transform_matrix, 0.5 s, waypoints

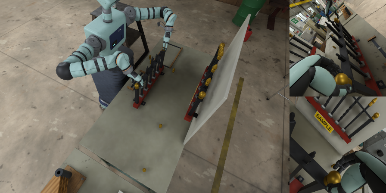R 447 -300 254, 0 0 -100, 100 -2 0, 33, tips 11 17 104, 20 63 106, 5 62 105. L 446 117 252, 0 0 -100, -40 92 0, 30, tips 20 -18 104, 20 -59 104, 5 -61 105. Base. Camera 744 -801 1015, -23 49 -84, 88 48 4
right matrix: 0.021 1.000 0.003 0.447 1.000 -0.021 -0.001 -0.300 -0.001 0.003 -1.000 0.254; gripper: 0.033; thumb: 0.011 0.017 0.104; index: 0.020 0.063 0.106; middle: 0.005 0.062 0.105
left matrix: -0.916 -0.402 -0.001 0.446 -0.402 0.916 -0.004 0.117 0.002 -0.003 -1.000 0.252; gripper: 0.030; thumb: 0.020 -0.018 0.104; index: 0.020 -0.059 0.104; middle: 0.005 -0.061 0.105
base: 0.000 0.000 0.000

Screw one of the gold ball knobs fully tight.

right matrix: 0.021 1.000 0.002 0.448 1.000 -0.021 -0.001 -0.300 -0.001 0.002 -1.000 0.254; gripper: 0.024; thumb: 0.013 0.020 0.104; index: 0.020 0.056 0.105; middle: 0.005 0.056 0.105
left matrix: -0.916 -0.401 -0.001 0.446 -0.401 0.916 -0.003 0.118 0.003 -0.002 -1.000 0.252; gripper: 0.028; thumb: 0.012 -0.017 0.104; index: 0.020 -0.062 0.105; middle: 0.006 -0.057 0.106
